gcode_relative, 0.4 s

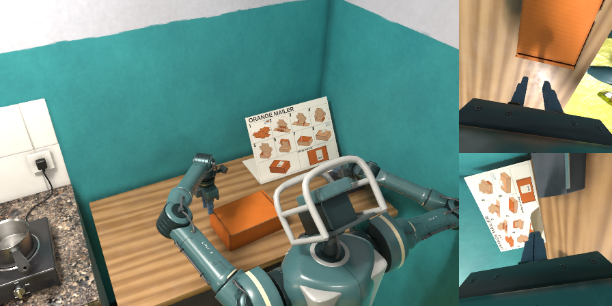R 469 -413 177, 84 -7 -53, -53 2 -85, 0. L 548 114 158, 0 -1 -100, -100 1 0, 30. Base. Camera -547 582 1252, 72 -37 -58, -48 -88 -3

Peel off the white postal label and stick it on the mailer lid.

T1 G91 G1 X8.7 Y92.2 Z4.0 A0.2 B-0.1 C1.1 S0.0
